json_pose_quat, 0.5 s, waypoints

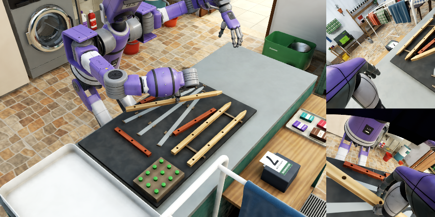R 468 4 80, -5 3 -100, -87 50 6, 15, tips 15 30 124, 23 59 125, 6 59 125, -10 43 56. L 472 387 229, 0 0 -100, -97 25 0, 96, tips 15 12 123, 21 -106 124, 4 -106 125, -13 -107 122. Base. Camera 1208 -872 1007, -52 55 -65, 73 68 0
{"right": {"position": [0.468, 0.004, 0.080], "rotation": [0.013, 0.501, -0.865, -0.026], "gripper": 0.015, "thumb": [0.015, 0.030, 0.124], "index": [0.023, 0.059, 0.125], "middle": [0.006, 0.059, 0.125], "ring": [-0.010, 0.043, 0.056]}, "left": {"position": [0.472, 0.387, 0.229], "rotation": [0.000, 0.614, -0.790, 0.000], "gripper": 0.096, "thumb": [0.015, 0.012, 0.123], "index": [0.021, -0.106, 0.124], "middle": [0.004, -0.106, 0.125], "ring": [-0.013, -0.107, 0.122]}, "base": [0.000, 0.000, 0.000]}

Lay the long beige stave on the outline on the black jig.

{"right": {"position": [0.462, 0.006, 0.074], "rotation": [0.004, 0.653, -0.757, -0.007], "gripper": 0.001, "thumb": [0.017, 0.049, 0.118], "index": [0.022, 0.049, 0.122], "middle": [0.006, 0.051, 0.121]}}
